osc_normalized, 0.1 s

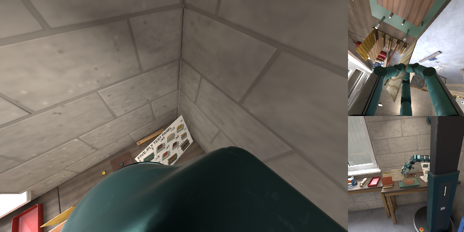R 207 305 201, 6 66 -75, -98 17 8, 0, tips 0 -10 152, 6 3 150, -5 3 151. Base. Camera 83 -49 968, 41 -36 -83, -66 -75 0

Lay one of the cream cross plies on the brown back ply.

[-0.017, -0.029, 0.011, 0.086, 0.104, -0.126, 0.65, 0.000, 0.000, 0.000, 0.000, 0.000, 0.000, 0.000, 0.000, 0.000, 0.000, 0.000, 0.000]
